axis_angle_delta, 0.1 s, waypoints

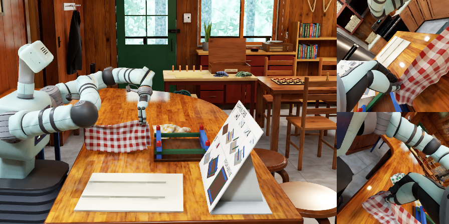R 316 57 1140, -1 0 -100, 3 100 0, 0, tips 12 31 106, 19 42 105, 2 41 106. L 533 54 1141, 0 1 -100, -4 100 1, 0, tips 12 -31 105, 17 -43 106, 2 -42 105. Base. Camera 695 -1695 1626, -3 97 -24, 100 3 0

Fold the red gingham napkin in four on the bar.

right position: 0.0 2.0 0.6; rotation: 0.32 -0.75 -0.58 0.6; thumb: 0.4 3.3 -1.6; index: -0.4 -2.0 -1.0; middle: 0.2 -1.1 -0.7
left position: 0.0 2.1 0.5; rotation: -0.84 0.29 0.46 0.5; thumb: 0.4 -3.1 -1.5; index: -0.2 2.0 -1.0; middle: 0.2 1.0 -0.6
base: 0.0 0.0 0.0
